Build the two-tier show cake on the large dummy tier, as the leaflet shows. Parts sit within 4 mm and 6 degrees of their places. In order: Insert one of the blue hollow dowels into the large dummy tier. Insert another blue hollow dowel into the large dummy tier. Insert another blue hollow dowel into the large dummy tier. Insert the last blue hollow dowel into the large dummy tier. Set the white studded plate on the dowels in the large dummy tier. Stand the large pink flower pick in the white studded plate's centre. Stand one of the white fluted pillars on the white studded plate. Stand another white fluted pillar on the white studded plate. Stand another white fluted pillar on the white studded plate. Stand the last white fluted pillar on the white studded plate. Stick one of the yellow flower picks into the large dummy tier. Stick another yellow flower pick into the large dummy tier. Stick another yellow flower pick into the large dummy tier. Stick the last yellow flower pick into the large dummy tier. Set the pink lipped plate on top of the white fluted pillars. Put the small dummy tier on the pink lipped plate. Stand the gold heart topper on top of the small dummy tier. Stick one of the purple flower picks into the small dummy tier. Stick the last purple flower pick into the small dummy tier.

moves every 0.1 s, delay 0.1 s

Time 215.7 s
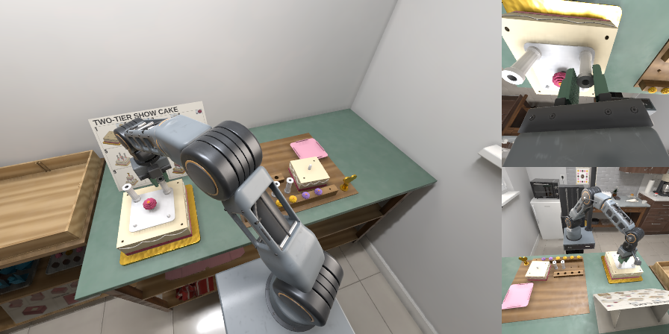C549 R424631352499600501584500555025e489555303

hold
R500500500500500500500
hold
hold
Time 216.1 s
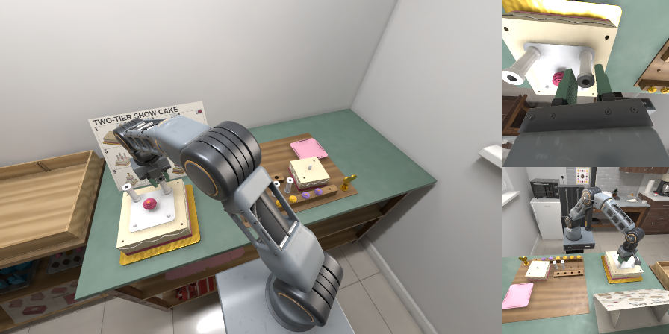C549 R424631352500600501584499555040e488555303

hold
hold
R500495500
R500488500
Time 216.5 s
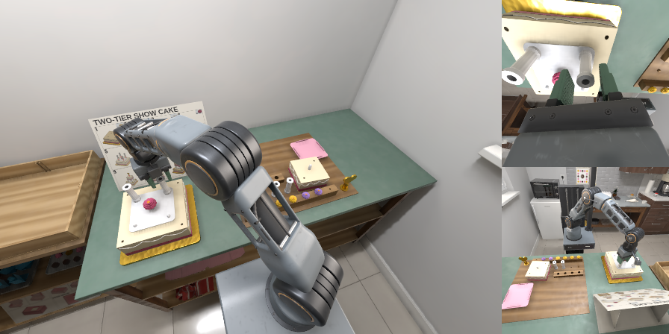C549 R424630352500600501584499555043e489555303

R501485500500501500500
R503486499500503500500
R515489500499505500500
R532493502499506500500
